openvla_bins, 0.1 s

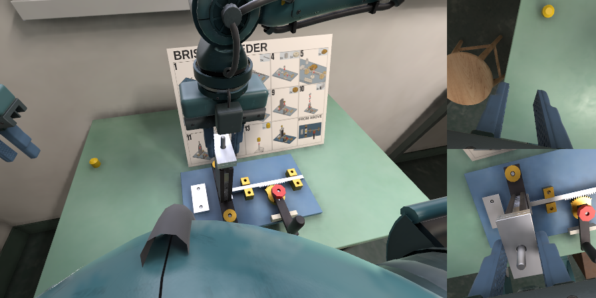R -1 -3 342, 0 64 76, 98 -16 13, 32. L -371 6 353, 0 64 76, 98 -16 13, 29. Base. Head -12 50. Camera 1257, 0 -64 -77

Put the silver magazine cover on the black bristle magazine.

128 129 130 128 128 128 0 128 128 128 128 128 128 66 128 128 128 128 128
